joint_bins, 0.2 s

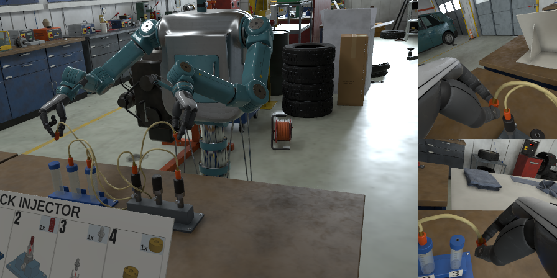R joints 46 35 -33 88 27 -62 68, 645 -261 216, 32 39 -86, 86 -50 10, 1, tips 13 36 125, 16 59 126, 7 45 62. L joints 50 12 -38 90 -14 -96 98, 632 193 251, 52 -10 -85, -43 -89 -16, 1, tips 14 -35 124, 16 -58 126, 6 -45 63. Torso joints 392. Base. Camera 1588 763 630, -84 -42 -34, -43 90 -5

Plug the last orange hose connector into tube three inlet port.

128 117 137 107 136 151 136 0 129 132 125 129 124 125 128 128 128 126 112 131 107 112 146 168 0 128 128 128 128 128 128 128 128 128 128 128 128 128
